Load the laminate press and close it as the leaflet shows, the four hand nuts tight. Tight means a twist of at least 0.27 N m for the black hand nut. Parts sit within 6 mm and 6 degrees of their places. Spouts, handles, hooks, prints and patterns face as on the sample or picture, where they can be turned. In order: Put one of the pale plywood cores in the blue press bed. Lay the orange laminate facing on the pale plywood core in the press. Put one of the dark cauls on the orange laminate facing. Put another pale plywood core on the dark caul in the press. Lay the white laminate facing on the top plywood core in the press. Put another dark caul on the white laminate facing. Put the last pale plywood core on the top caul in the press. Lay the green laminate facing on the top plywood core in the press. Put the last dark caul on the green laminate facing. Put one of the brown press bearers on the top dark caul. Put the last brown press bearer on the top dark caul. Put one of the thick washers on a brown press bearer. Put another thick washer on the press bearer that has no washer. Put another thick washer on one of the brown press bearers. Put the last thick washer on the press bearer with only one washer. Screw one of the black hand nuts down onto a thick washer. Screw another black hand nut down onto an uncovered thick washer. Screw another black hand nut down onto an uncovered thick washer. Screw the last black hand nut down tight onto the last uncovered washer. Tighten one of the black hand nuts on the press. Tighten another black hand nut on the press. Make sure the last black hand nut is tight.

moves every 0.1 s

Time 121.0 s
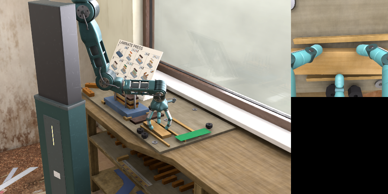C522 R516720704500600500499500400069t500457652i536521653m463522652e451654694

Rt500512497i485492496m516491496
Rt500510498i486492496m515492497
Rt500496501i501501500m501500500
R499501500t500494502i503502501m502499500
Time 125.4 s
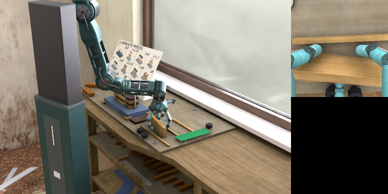C522 R516721704500600500499500400073t500454652i538522652m461522652e451654694

hold
R500499500
R500491500
R499482500
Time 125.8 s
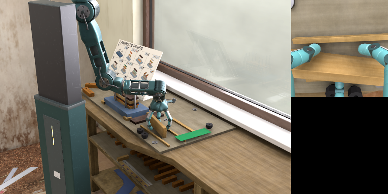C522 R516719704500600500499500400077t500453652i540523652m459523652e451654694

R499477500
R500477500
R500485500
hold
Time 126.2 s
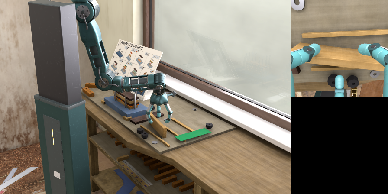C522 R516710704501600500499500400077t500453652i540523652m459524652e450654695

hold
hold
R500505500500503500500t500505500i495497500m505497500
R499510501500507500500t500511500i491495500m510495500
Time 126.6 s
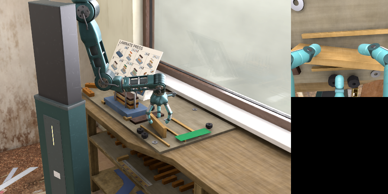C522 R516712704500600500496500400073t500455652i539522652m461523652e450654695

R497513501500509500500t500512500i490494500m510494500
R498512500500509500500t500503500i497498500m503498500
R499507500500506500500t500506498i492495498m508495498
Rt500502500i498499500m502499500
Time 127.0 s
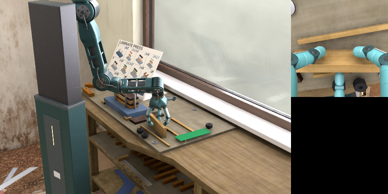C522 R515716704500600500485500401053t500464652i530517651m470517652e447654695

Rt500504500i496498500m504498500
R500500500t500499501i501500501m500500501
Rt500505501i496497501m505497501
Rt500510500i491495500m509495500
Rt500512500i490494500m510494500
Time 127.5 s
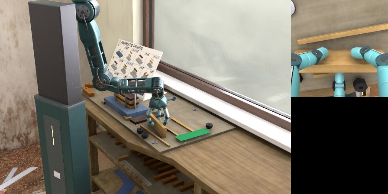C522 R515716704500600500485500401043t500470653i526515653m474515653e447654695

Rt500513500i489494500m511494500
Rt500512500i490494500m510494500
Rt500504500i497498500m503498500
Rt500501497i497498497m505497496
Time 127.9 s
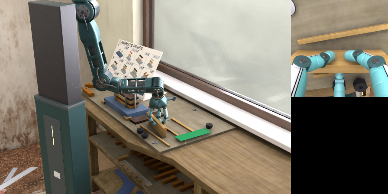C522 R515716704500600500485500401023t500482653i517510653m481511654e447654695

Rt500504496i493496495m510494493
Rt500506496i492495495m512493493
Rt500505498i493496496
Rt500506498i492495496
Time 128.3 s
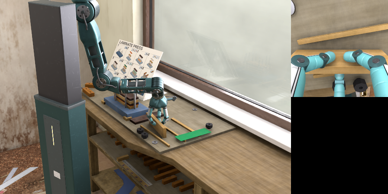C522 R515716704500600500485500401021t500482651i515509651m482510652e447654695

hold
hold
R500495500
R500489500
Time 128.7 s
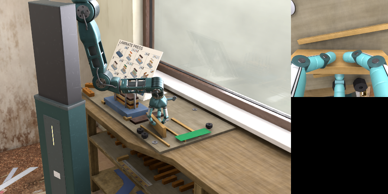C522 R515715704500600500485500401019t500483651i514508650m482511652e447654695

R500484500
R501479502
R511473512499500502500
R522469523498500504500
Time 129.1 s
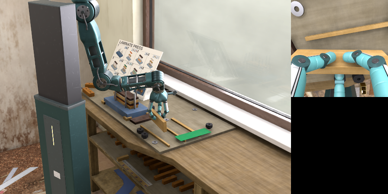C522 R517707706499600499485499401019t500484651i514508650m481511652e449654695

R530472532498500506500
R534479536498500507500
R537484538498500507500
R537487539498500507500
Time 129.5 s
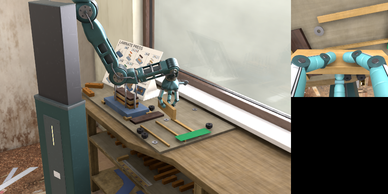C522 R531697720490599496486494401019t500484651i514508650m481511652e469647700

R536489539498500506500
R535490538498500506500
R531492532498500505500
R525494526498500504500
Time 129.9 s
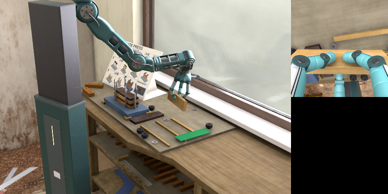C522 R545693736480598492486489402019t500484651i514508650m481511652e489632709

R516497517499500502500
R509497510500500501500
R503499505
R501499502
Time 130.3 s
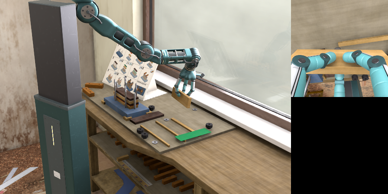C522 R550692741478597491487488402019t500484651i514508650m481511652e497623713

hold
hold
R500501499
R500504499e501503500
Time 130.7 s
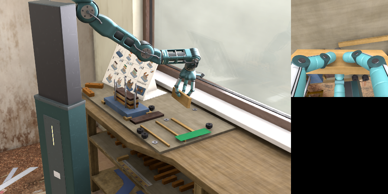C522 R550692741478597491487488402019t500484651i514508650m481511652e497623713

R500511500e501511500
R500519500e501517500
R500525500e502518501
R500523500e502518501
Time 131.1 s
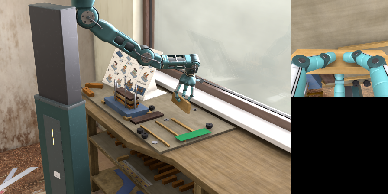C522 R550701741478597491487488402019t500484651i514508650m481511652e497629713

R500519500e501519500
R500518500e500520500
R500518500e500520500
R500518500e500520500
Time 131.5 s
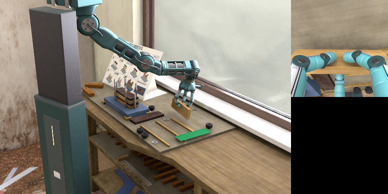C522 R550709741478597491487488402019t500484651i514508650m481511652e498637713

R500514500e499521500
Re499515500
hold
hold
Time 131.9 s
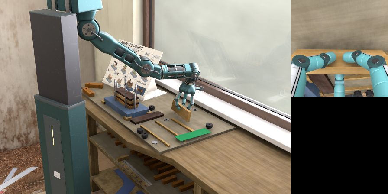C522 R550712741478597491487488402019t500484651i514508650m481511652e497643713

R499500500
hold
R500501500
R500506500
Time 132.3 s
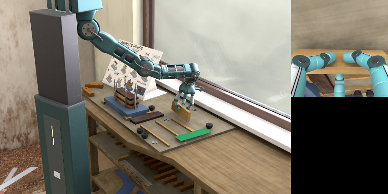C522 R550712741478597491487488402019t500484651i514508650m481511652e497643713

R500510500500500501500
R499511500
R500509500
R500506500t500502499i497498498m509495496
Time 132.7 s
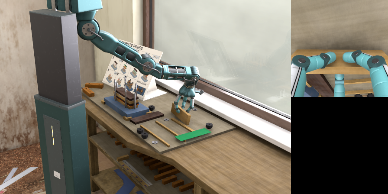C522 R550716741477597491487488402019t500484651i514508650m481511652e499640714

Rt500497501i502501501m503498499
Rt500494502i506503502m499500500
Rt500494501i506503502
R500501500t500494501i506503502
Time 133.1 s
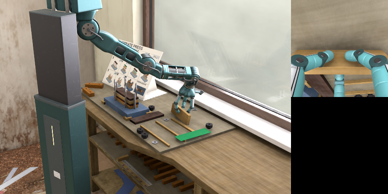C522 R550717741477597491487488402027t500478652i518511652m480511652e499640714

Rt500498500
Ri501501500
R501499500t500499500i501501500m498501500
R502499501
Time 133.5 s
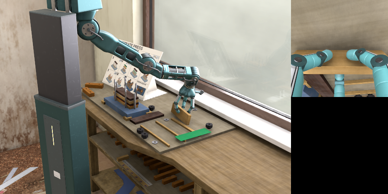C522 R550717741477597491487488402031t500476652i521512652m480512652e500639714

R502499501500500499500t500497500i502501500m497502500
R502500501t500497500i503502500m497502500
R502500501500500499500
R503499502501500499500t500497500i503502500m497502500
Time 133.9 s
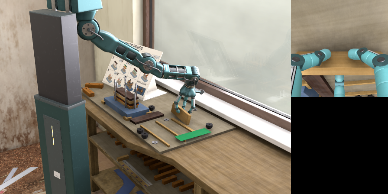C522 R551717741478597491487488402037t500473652i523514652m477514652e500639714

R504500502501500498500t500497500
R504500501501500498500t500496500i504502500m496502500
R504500501501500498500i502501500m498501500
R504500501501500498500t500496500i504502500m496502500
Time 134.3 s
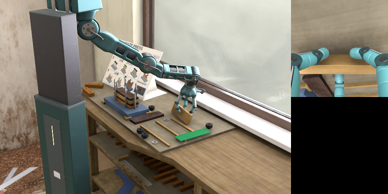C522 R553716742481598493486490401045t500469652i526515653m473515652e500638714

R504500502501500498500m498501500
R503501502500500498500t500495500i505503500m496503500
R503502501500500498500t500498500i502501500m498501500
R502502501501500498500t500495500i504502500m495503500
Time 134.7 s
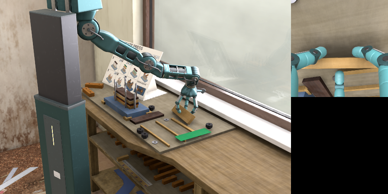C522 R554717743484598493486491401053t500465652i530518653m470517652e500638714

R502502501501500498500t500498500m497502500
R502502501501500498500t500495500i505503500m495503500
R502502501t500498500i502501500m498501500
R501502500500500499500t500495500i504502500m496502500
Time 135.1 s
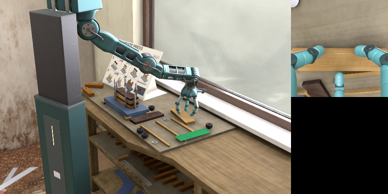C522 R555718743486599495486493401062t500460652i534520653m466520653e500639714

R501502500500500498500t500498500i502501500m498501500
R501502500501500498500t500495500i505503500m495503500
R501503501t500498500i502501500m498501500
R501503500501500499500t500495500i505503500m495503500
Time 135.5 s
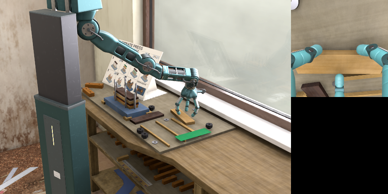C522 R556719743488599495486494401071t500456652i538522653m462522652e499640713

R501503501t500498500i502501500m498501500
R500503500500500499500t500495500i505503500m495503500
R501502501500500498500t500498500i502501500m498501500
R500504500t500494500i505503500m495503500
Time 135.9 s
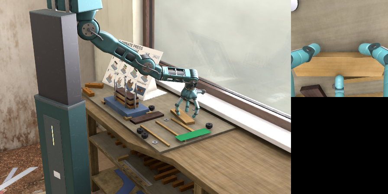C522 R556720743490599496486494401079t500452652i541524653m459524652e499641713

R501503501501500499500t500498500i502501500m498501500
R501503500501500499500t500494500i505503500m494503500
R501504500t500498500i502501500m496502500
R501505500500500499500t500494500i505503500m492504500
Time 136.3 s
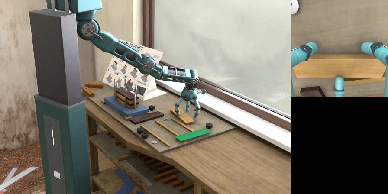C522 R557720744491600497486495401088t500447652i545526653m455526652e499640713

R500506500500500498500m492504501
R500507500501500496500m493504501
R500508500502500495500m494504501
R500510500502500495500
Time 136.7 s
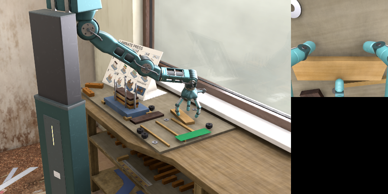C522 R558720744496600498485498401096t500444652i548528653m450529651e498642713

R500511500502500495500m495503502
R499512500
R498512499501500497500m498501503
hold
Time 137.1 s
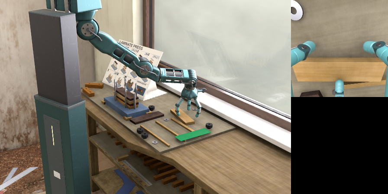C522 R559720744498600499485499401098t500444652i548528653m448530651e496644713

Rm500500503
R497512499
R498504499m500500502
R496496499t500502500i499500500m502499501
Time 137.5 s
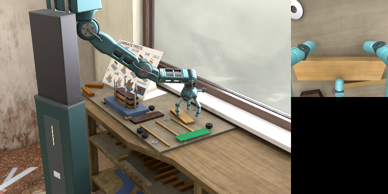C522 R558719744498600499485499401097t500444652i548528653m450529653e495645712

R490494497i497498500m502499500
R485495494t500506500i492495500m508495499
R487497495t500509500i487493499m513493499
Rt500499500i502501500m501500500
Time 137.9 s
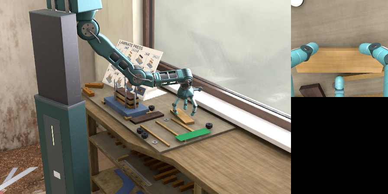C522 R554717742500600500485500401079t500451652i540523652m458524653e487654710

R500500500
hold
Rt500498500
hold
